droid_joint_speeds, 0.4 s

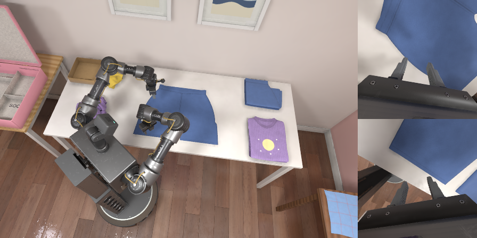R joints 115 -4 -100 115 -69 17 -53, 369 24 925, 0 0 -100, 99 -11 0, 50. L joints 113 24 -117 88 -71 17 -66, 602 226 925, 9 0 -100, -63 -78 -5, 50. Torso joints 643. Base. Camera -18 -566 2344, 37 31 -88, 70 -72 4

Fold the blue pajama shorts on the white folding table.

[-0.08, -0.14, 0.00, -0.10, -0.02, -0.06, 0.44, 0.55, -0.13, -0.08, 0.01, -0.33, -0.02, -0.08, 0.43, 0.54, 0.000, 0.000, 0.000, 0.000]
